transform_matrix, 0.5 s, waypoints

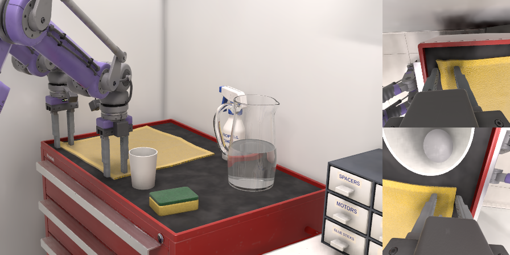R 414 119 805, 0 0 -100, -100 -4 0, 37. L 397 392 805, 1 0 -100, 100 5 1, 31. Camera -253 -1147 1350, 55 78 -29, 82 -57 2
right matrix: 0.038 -0.999 0.003 0.414 -0.999 -0.038 -0.003 0.119 0.003 -0.003 -1.000 0.805; gripper: 0.037
left matrix: -0.050 0.999 0.011 0.397 0.999 0.050 0.004 0.392 0.003 0.011 -1.000 0.805; gripper: 0.031

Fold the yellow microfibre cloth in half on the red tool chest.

right matrix: 0.047 -0.999 0.001 0.426 -0.999 -0.047 0.004 0.120 -0.004 -0.002 -1.000 0.802; gripper: 0.011
left matrix: -0.040 0.999 -0.003 0.408 0.999 0.040 0.000 0.393 0.000 -0.003 -1.000 0.802; gripper: 0.009
